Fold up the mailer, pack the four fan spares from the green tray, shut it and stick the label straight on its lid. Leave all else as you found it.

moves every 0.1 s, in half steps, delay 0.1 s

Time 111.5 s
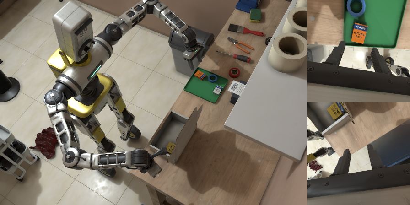C559 R473836368520597516562500421039e393802368 L530867526520596483436500424060e469804587

hold
L511522489
L523542479
L527556475500502500500
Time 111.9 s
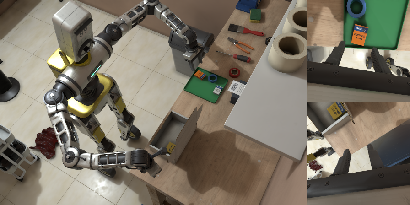C559 R473836368520597516562500421039e393802368 L531871525520597483436500424060e470805586

L525560479
L514558488
L504548497
L500528500
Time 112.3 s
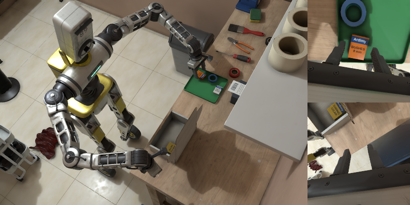C559 R473836368520597516562500421039e393802368 L536883521520597483435500424060e475812580

hold
hold
L500500500500500500479
hold
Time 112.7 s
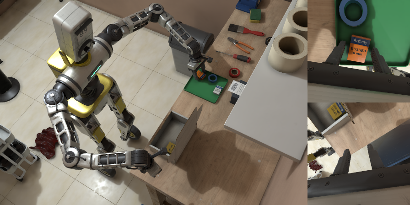C559 R473836368520597516562500421039e393802368 L536886521520597483435500424056e475813580

hold
hold
L500500500500500500490
L500500500500500500490
L500500500500500500490
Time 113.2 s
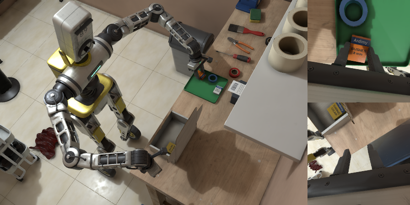C559 R473836368520597516562500421039e393802368 L536886521520597483435500424039e475813580

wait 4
L500472500
L500444500
L497430494
L494432483e504480501
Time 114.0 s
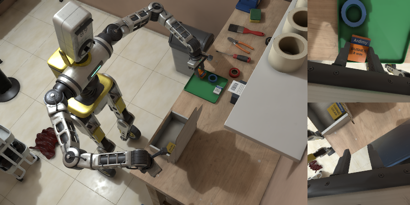C559 R473836368520597516562500422039e393802368 L536880521520596483435500424039e475812581

L488448464500498502500e511490489
L481466443500494500500e519502478
L470480420502492500500
L464488403502492500500
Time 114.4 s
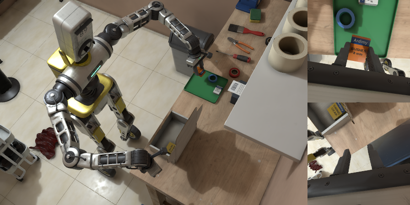C559 R473836368520597516562500421039e393802368 L533868513520597483437500423039e477809579

L461492392500492500500
L461492392498490500500
L461492392500490500500
L461494392500492500500
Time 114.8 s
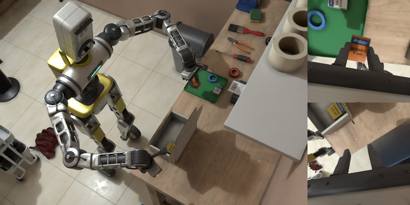C559 R473836368520597516562500421039e393803368 L524866490521597485442500418039e485815565

L459494392498494500500e528512409
L457494394498494500500
L455496395
L453500395
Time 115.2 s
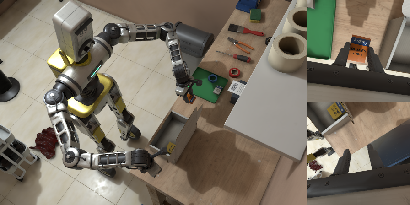C559 R473836368520597516562500421039e393802368 L515864466522597486447500415039e491818545

L453500395
L454500401
L468506419
L484516439e491498440
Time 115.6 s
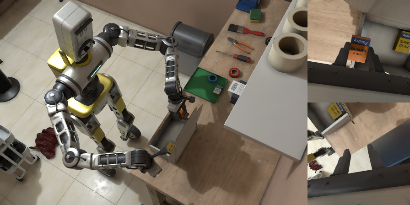C559 R473836368520597516562500421039e393802368 L505864443522597486447500415039e492821522

L504538456
L520556468
L527568477
L526570483
